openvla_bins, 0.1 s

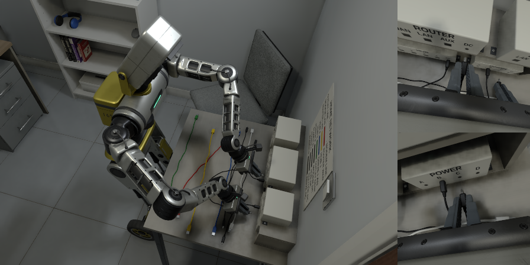R 202 336 1301, 60 62 51, -27 76 -59, 11. L 252 173 1296, 61 61 50, -27 76 -59, 11. Base. Camera 1285, 1 -61 -79

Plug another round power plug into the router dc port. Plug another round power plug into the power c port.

132 130 129 128 128 128 0 128 128 128 128 128 128 0 128 128 128
